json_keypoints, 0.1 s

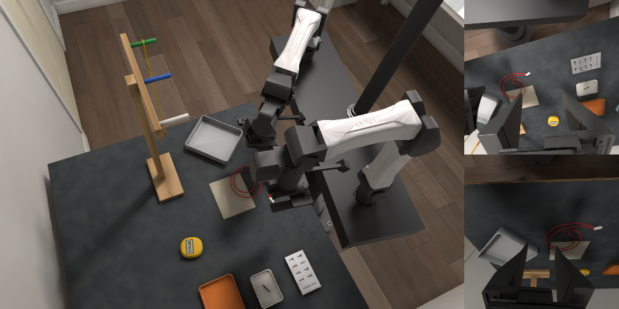R 344 85 92, 33 7 -94, -8 100 4, 52. L 315 299 193, 2 1 -100, -3 100 1, 75. Camera 580 591 975, -14 -48 -87, -98 20 4
{"right": {"points": [303.8, 77.2, 205.2, 346.4, 49.1, 90.8, 341.0, 120.9, 93.8]}, "left": {"points": [313.3, 298.5, 313.2, 314.0, 346.9, 193.6, 316.8, 251.9, 192.9]}}

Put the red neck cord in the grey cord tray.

{"right": {"points": [322.4, 98.2, 183.1, 374.9, 70.2, 72.8, 367.6, 141.8, 74.6]}}
